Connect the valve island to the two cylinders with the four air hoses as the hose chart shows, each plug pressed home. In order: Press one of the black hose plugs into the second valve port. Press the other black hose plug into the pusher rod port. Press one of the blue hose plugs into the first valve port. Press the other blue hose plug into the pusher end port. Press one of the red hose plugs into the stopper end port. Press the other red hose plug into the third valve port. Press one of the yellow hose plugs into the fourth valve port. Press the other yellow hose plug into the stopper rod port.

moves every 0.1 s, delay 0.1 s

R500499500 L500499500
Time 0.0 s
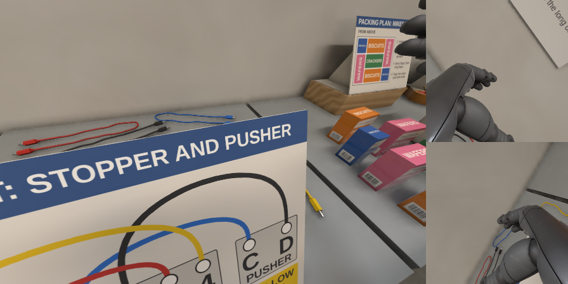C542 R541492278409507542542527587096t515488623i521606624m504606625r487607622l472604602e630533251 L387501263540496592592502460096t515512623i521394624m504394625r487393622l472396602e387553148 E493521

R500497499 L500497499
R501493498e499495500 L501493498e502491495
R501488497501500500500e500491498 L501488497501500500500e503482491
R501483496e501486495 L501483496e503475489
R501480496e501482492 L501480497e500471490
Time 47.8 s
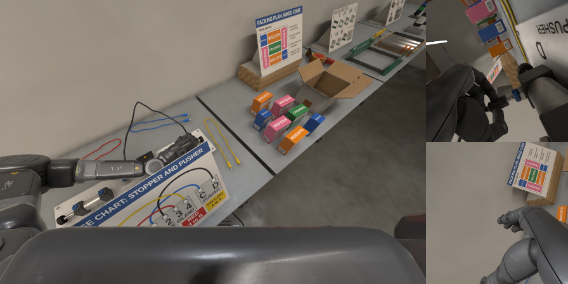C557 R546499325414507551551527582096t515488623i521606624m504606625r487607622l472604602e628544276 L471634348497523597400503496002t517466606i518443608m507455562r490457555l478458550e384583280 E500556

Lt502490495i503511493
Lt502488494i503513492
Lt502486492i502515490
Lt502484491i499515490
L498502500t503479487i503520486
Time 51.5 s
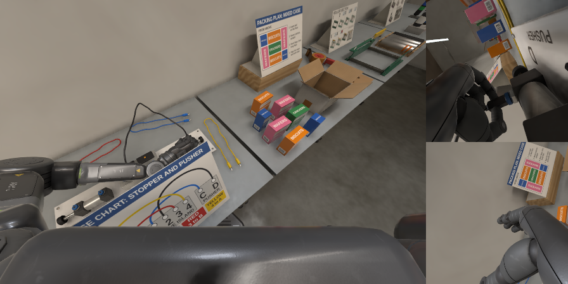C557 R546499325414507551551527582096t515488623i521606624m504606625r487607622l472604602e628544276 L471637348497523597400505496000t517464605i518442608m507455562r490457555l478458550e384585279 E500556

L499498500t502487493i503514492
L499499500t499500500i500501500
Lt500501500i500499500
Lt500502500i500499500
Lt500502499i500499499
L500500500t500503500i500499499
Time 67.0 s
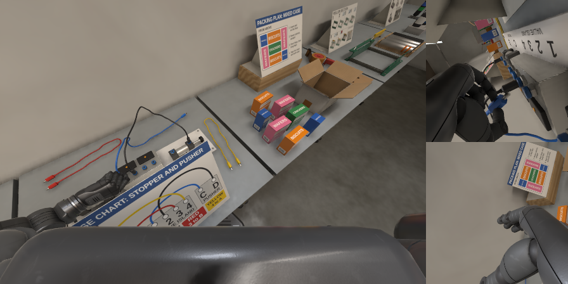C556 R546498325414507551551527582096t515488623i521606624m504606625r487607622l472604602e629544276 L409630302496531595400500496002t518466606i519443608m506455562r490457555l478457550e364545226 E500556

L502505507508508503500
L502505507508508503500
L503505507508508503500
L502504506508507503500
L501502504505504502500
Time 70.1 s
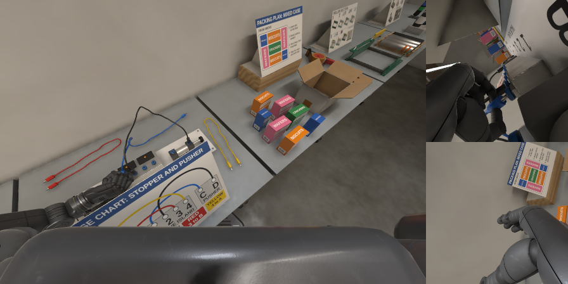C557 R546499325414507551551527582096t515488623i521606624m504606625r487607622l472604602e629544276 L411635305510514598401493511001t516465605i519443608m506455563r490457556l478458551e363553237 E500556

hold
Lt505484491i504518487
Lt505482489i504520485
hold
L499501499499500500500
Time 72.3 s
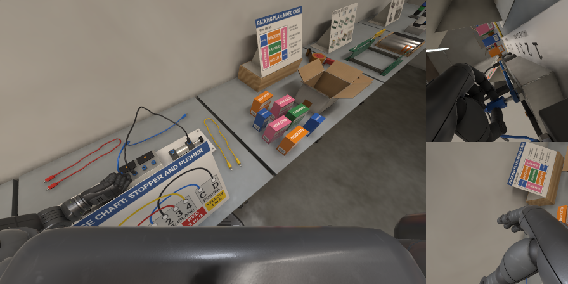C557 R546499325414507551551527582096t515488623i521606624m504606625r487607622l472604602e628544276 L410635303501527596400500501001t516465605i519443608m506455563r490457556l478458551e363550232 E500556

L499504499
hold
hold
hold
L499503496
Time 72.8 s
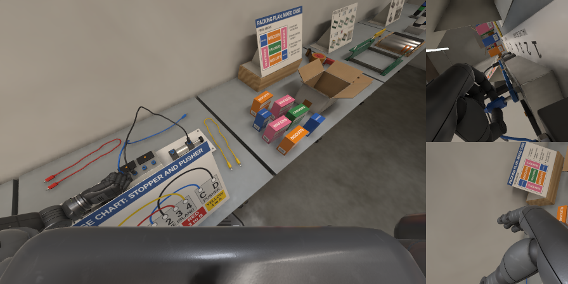C557 R546499325414507551551527582096t515488623i521606624m504606625r487607622l472604602e628544276 L410635304501527596400500501001t516465605i519443608m506455563r490457556l478458551e363550233 E500556

L499503494
L498503493
L498503492
L498503493
L498504493
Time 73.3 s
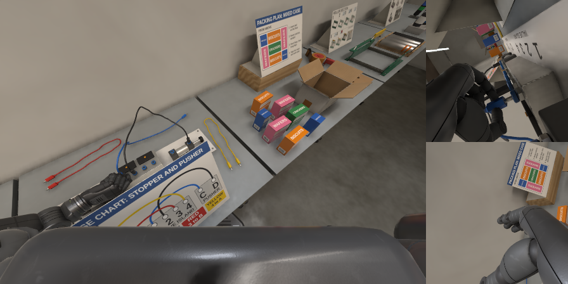C557 R546499325414507551551527582096t515488623i521606624m504606625r487607622l472604602e628544276 L409635303501527596400500502001t516465605i519443608m506455563r490457556l478458551e363550232 E500556

hold
hold
hold
L498504498499500499500t504479487i505521483
L498507498499500498500t505477485i506523481
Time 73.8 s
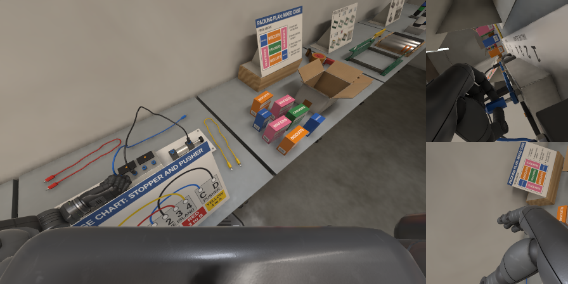C557 R546499325414507551551527582096t515488623i521606624m504606625r487607622l472604602e629544276 L409636301501527596400500501001t518466606i519443608m506455563r490457556l478458551e363550232 E500556

L498509499499500497500t504475484i506525480
L498510499499500497500
L497511498499500498500
L498511499499500498500
L497511500t504475483
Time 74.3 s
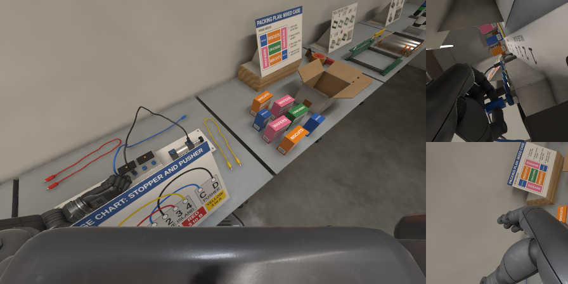C556 R546499325414507551551527582096t515488623i521606624m504606625r487607622l472604602e628544276 L409637302503526596400505502001t517465605i518443608m506455563r490457556l478458551e362552236 E500556

L495511501498500499500
L494508500
L493507498
L493507497
L494507495
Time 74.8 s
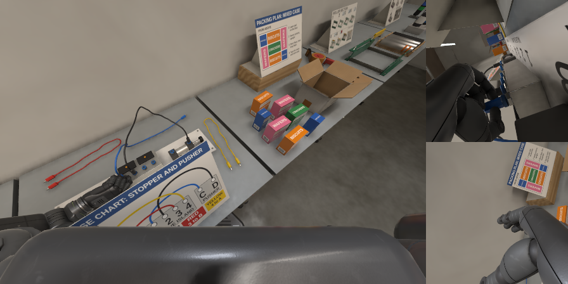C556 R546499325414507551551527582096t515488623i521606624m504606625r487607622l472604602e628544276 L408639303504527596400507502000t515463604i518442608m506455563r490457556l478458551e362554238 E500556

L496507495
L498507495
L499507496
L500507498
L499507499
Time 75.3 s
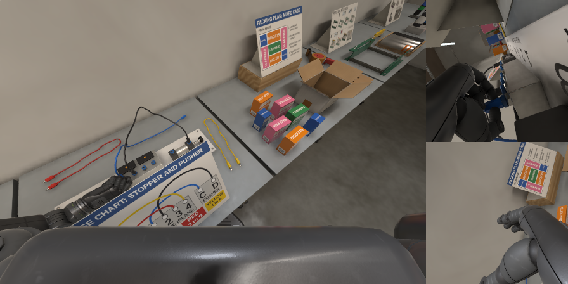C557 R546499325414507551551527582096t515488623i521606624m504606625r487607622l472604602e628544276 L408639302503527596400508501000t514463605i518441609m506455563r490457556l478458551e362553237 E500556

L498507500
L497506499
L497505498
hold
hold
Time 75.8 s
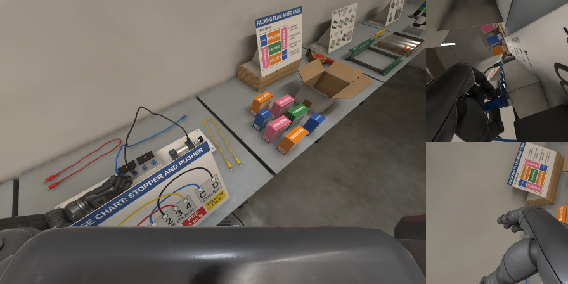C556 R546499325414507551551527582096t515488623i521606624m504606625r487607622l472604602e628544276 L408639302504527596400507502000t514462605i518441608m506455563r490457556l478458551e362553238 E500556

L497506498
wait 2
L499503500499500503500
L500500501499500504500
L500498501499500503500
L500497501
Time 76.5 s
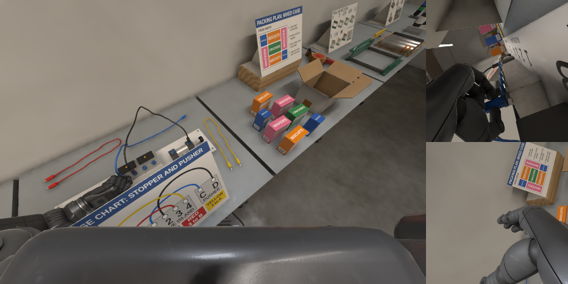C556 R546498325414507551551527582096t515488623i521606624m504606625r487607622l472604602e628544276 L409639302503528596400505502000t515463605i518442608m506455563r490457556l478458551e363553237 E500556

L500497501500500501500
hold
hold
L500499501t503482489i504522486
L500500502t501493497i501509497
Lt500501500i499500500
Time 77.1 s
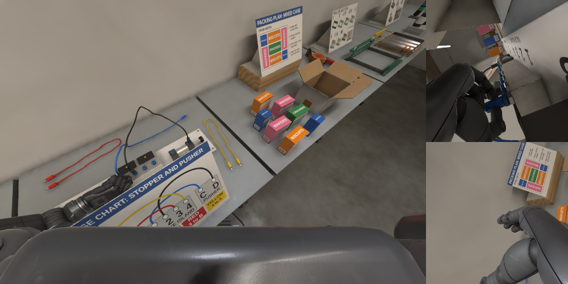C557 R546498325414507551551527582096t515488623i521606624m504606625r487607622l472604602e629544276 L409639302502528596400504501000t516463605i519442609m506455563r490457556l478458551e363552236 E500556

Lt500501500i500499500
Lt500501499i500499499
Lt500502500i500499499
Lt501506501i500495499m500501502r500501501l500501501
Lt501511501i499490499m500501505r500500503
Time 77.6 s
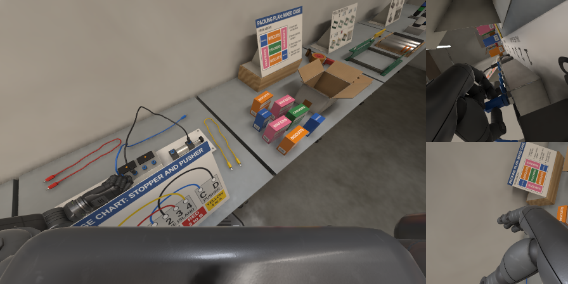C556 R546498325414507551551527582096t515488623i521606624m504606625r487607622l472604602e629544276 L409639302502528596400504501004t516465605i518439609m506455563r490457556l478458551e363552236 E500556

Lt501508501i499491499m500500506r500501504l501502505
Li499496499m500500506r500503505l501501503
Li500501500r500502506l500500504
L500497495m500500504r500500503l500501504
L498492487m500500504r500499503
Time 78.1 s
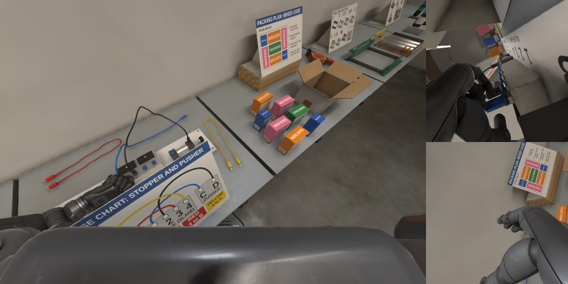C556 R546498325414507551551527582096t515488623i521606624m504606625r487607622l472604602e629544276 L409639302502528596400504501017t517475606i517430608m506456569r490460562l478460555e363552236 E500556

Re500500501 L492481482m500501505r500500502l501501503e501479479
L483466486m500501503e504468469
L476455496
L475454510r500501501
L477452524
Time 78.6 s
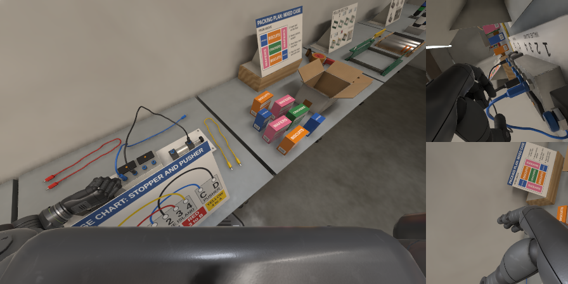C557 R546498325414507551551527582096t515488623i521606624m504606625r487607622l472604602e628544277 L403626296502529596400503501016t517475606i517432608m506457575r490459565l479461559e364540224 E500556

Re503497494 L482458535e505487491
L488463543
L493466549
L497470552
L500474553
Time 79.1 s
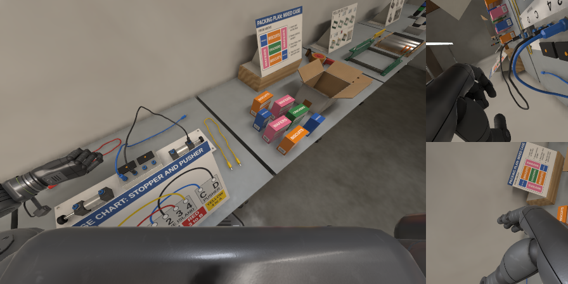C556 R546498325414507551551526582096t515488623i521606624m504606625r487607622l472604602e629544276 L394608311503529596400504502016t517475606i517432608m506457575r490460566l479461559e367532219 E500556

L503476554
L505476555
L506477555
L507478555
L508478554
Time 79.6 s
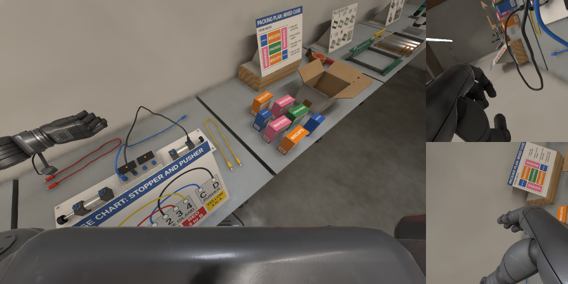C557 R546498325414507551551527582096t515488623i521606624m504606625r487607622l472604602e629544276 L395594341503528596400504502016t517475606i517432608m506457575r490460566l479461559e364540230 E500556

L509478554
L508480548499497497500
L507483540497493493500
L507486530495489489500
L507488524495487487500
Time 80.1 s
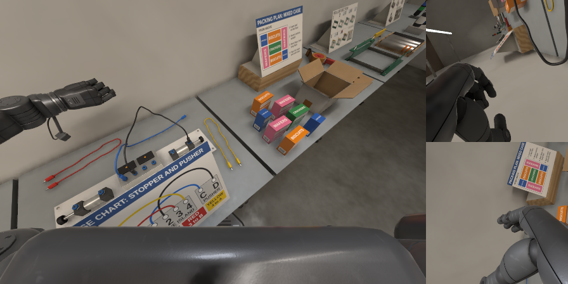C557 R546498325414507551551527582096t515488623i521606624m504606625r487607622l472604602e629544276 L398584364501529596400506499016t517475606i517432608m506457575r490460566l479461559e364554246 E500556

L507490521494486486500
L507492521494486486500
L507492520494487487500
L507494518495488488500
L507494516496489489500
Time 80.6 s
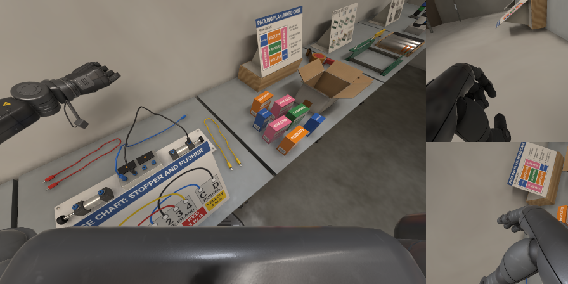C557 R546498325414507551551527582096t515488623i521606624m504606625r487607622l472604602e629544276 L401580376488540591407527475016t517475606i517432608m506457575r490460566l479461559e365557254 E500556

L508496514496490490500
L509496514496491490500
L509497514496490490500e506479519
Re500500500 L511500516495489489500e504490512
L512503517494487488500
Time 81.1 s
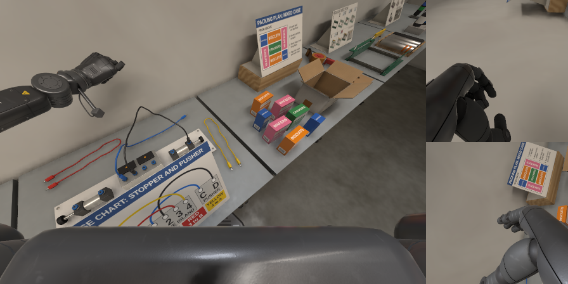C557 R546499325414507551551527582096t515488623i521606624m504606625r487607622l472604602e629544275 L404578385480550584421543455016t517475606i517432608m506457575r490460566l479461559e367548263 E500556

L515508516493486486500
L517506515494486486500
L518511512494486486500
L518512510495486486500
L517513508495486486500
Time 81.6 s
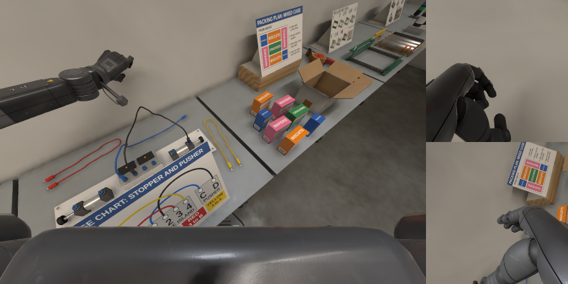C557 R546499325414507551551527582096t515488623i521606624m504606625r487607622l472604602e629544276 L411582392475565572446552434016t517475606i517432608m506457575r490460566l479461559e372546275 E500556

L517513507494486486500
L517514506494486486500
L517515505494486486500
L517517504494486486500
L516517503494486486500e521479525
